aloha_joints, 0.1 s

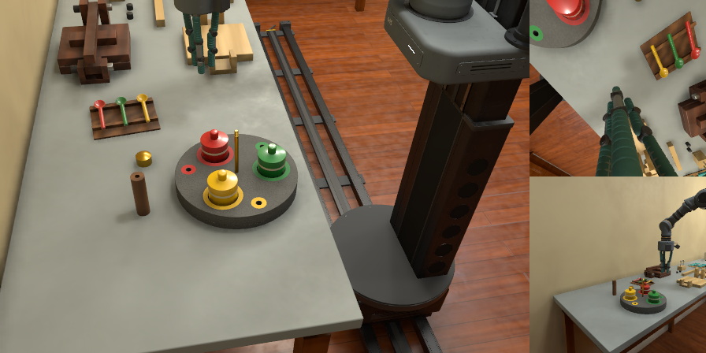R joints 27 -36 38 92 -16 60 -112, 597 -11 1016, -1 -1 -100, 96 26 -1, 26. Torso joints 849. Base. Camera 677 1046 1647, -16 -72 -68, -98 19 3
[0.468, -0.621, 0.657, 1.606, -0.286, 1.042, -1.961, 0.20, 0.849, 0.000, 0.000, 0.000]

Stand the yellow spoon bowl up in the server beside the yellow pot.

[0.463, -0.599, 0.678, 1.575, -0.268, 1.063, -1.948, 0.18, 0.849, 0.000, 0.000, 0.000]
